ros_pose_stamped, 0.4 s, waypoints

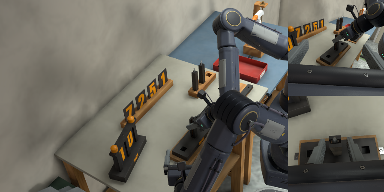R 437 77 113, 69 -18 -71, -25 -97 0, 42. L 373 334 240, 29 -95 -12, -96 -29 0, 110. Base. Camera 56 1143 1259, 36 -67 -65, -92 -37 -13
right_pose: {position: {x: 0.4367, y: 0.0767, z: 0.1129}, orientation: {x: 0.917, y: -0.116, z: 0.380, w: 0.048}}
right_gripper: {position: 0.0424}
left_pose: {position: {x: 0.3733, y: 0.3338, z: 0.2403}, orientation: {x: 0.602, y: -0.446, z: 0.534, w: 0.393}}
left_gripper: {position: 0.1100}
base: {forward: 0.0000, left: 0.0000, turn_left: 0.000}

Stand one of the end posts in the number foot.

right_pose: {position: {x: 0.4011, y: 0.0768, z: 0.1398}, orientation: {x: 0.922, y: -0.056, z: 0.382, w: 0.023}}
left_pose: {position: {x: 0.3727, y: 0.3342, z: 0.2404}, orientation: {x: 0.602, y: -0.446, z: 0.534, w: 0.393}}
base: {forward: -0.0001, left: -0.0002, turn_left: 0.000}
